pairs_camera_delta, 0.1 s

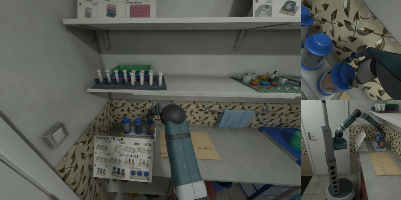R 1 194 955, 0 86 51, -17 -50 85, 17, tips -7 25 124, 36 68 126, 6 45 69. Base. Camera 847, 0 -86 -50

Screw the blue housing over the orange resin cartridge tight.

position x=+0 y=+0 z=+0 rotation rx=+0.0 ry=-0.1 rz=+0.0 grip=-14 thumb thumb_x=+9 thumb_y=+6 thumb_z=+1 index index_x=-7 index_y=-8 index_z=-1 middle middle_x=+0 middle_y=+0 middle_z=-1 | base forward=+0 left=+0 turn_left=+0.0
